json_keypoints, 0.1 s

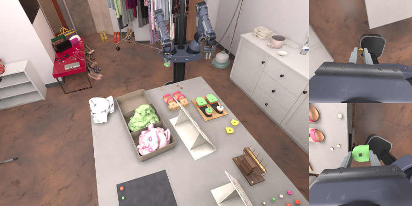R 441 -176 205, 0 0 -100, -86 -50 0, 51. L 353 248 205, 0 0 -100, -2 -100 0, 18. Base. Camera 2010 -199 1241, -70 -7 -71, -3 100 -7
{"right": {"points": [442.0, -175.7, 325.4, 472.1, -157.8, 205.3, 410.8, -193.6, 205.6]}, "left": {"points": [352.9, 248.0, 324.6, 352.2, 228.7, 204.6, 353.0, 267.2, 204.5]}, "base": [0.0, 0.0, 0.000]}

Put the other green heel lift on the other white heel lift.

{"right": {"points": [441.5, -175.2, 325.8, 467.4, -159.7, 205.7, 414.5, -190.6, 205.9]}, "left": {"points": [352.3, 248.7, 324.6, 351.9, 238.5, 204.7, 352.3, 258.5, 204.6]}, "base": [-4.6, 23.5, -0.008]}
